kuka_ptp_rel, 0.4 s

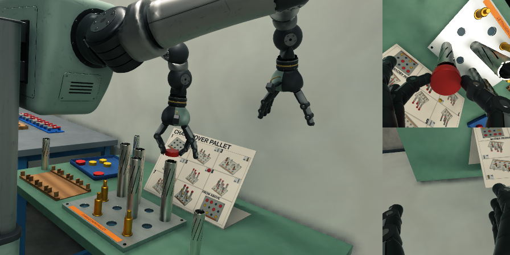R joints 144 64 -134 105 -74 10 37, 563 -426 425, 35 0 -94, 1 100 0, 126, tips 0 -75 145, 23 74 147, 0 74 147, -23 74 147. L joints 108 -11 -107 97 -67 15 148, 390 -137 263, 0 -1 -100, -64 77 -1, 39, tips 0 29 144, 23 -77 145, 0 -28 146, -23 -77 145. Torso joints 875. Base. Camera -347 -810 524, 76 63 -18, 65 -75 12

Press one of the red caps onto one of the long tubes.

R: PTP_REL {A1 0.03, A2 0.01, A3 0.01, A4 0.05, A5 -0.02, A6 -0.01, A7 0.03}
L: PTP_REL {A1 -2.15, A2 -0.56, A3 -1.60, A4 -0.57, A5 0.90, A6 -2.04, A7 -0.23}
L: GRIP(23.8)
